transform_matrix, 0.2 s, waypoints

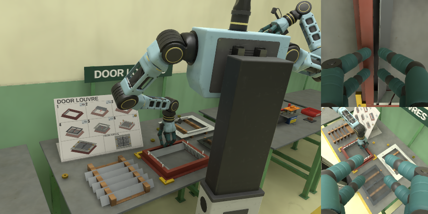R 325 -309 616, 20 73 -65, 96 -27 -1, 30, tips 19 -23 131, 19 23 131, -19 23 131, -19 -23 131. L 330 122 52, 1 -2 -100, -94 -33 0, 9, tips 19 12 131, 19 -13 131, -19 -14 131, -19 12 131. Base. Camera -759 504 685, 90 -27 -35, -26 -96 9
right matrix: 0.181 0.963 0.201 0.325 0.629 -0.270 0.729 -0.309 0.757 -0.006 -0.654 0.616; gripper: 0.030; thumb: 0.019 -0.023 0.131; index: 0.019 0.023 0.131; middle: -0.019 0.023 0.131; ring: -0.019 -0.023 0.131
left matrix: 0.327 -0.945 0.007 0.330 -0.945 -0.327 -0.020 0.122 0.022 0.000 -1.000 0.052; gripper: 0.009; thumb: 0.019 0.012 0.131; index: 0.019 -0.013 0.131; middle: -0.019 -0.014 0.131; ring: -0.019 0.012 0.131
base: 0.000 0.000 0.000

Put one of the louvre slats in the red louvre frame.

right matrix: 0.181 0.963 0.201 0.325 0.628 -0.270 0.729 -0.309 0.757 -0.006 -0.654 0.616; thumb: 0.019 -0.023 0.132
left matrix: 0.327 -0.945 0.006 0.334 -0.945 -0.328 -0.020 0.134 0.020 0.001 -1.000 0.078; gripper: 0.013; thumb: 0.019 0.015 0.131; index: 0.019 -0.015 0.131; middle: -0.019 -0.016 0.131; ring: -0.019 0.014 0.131
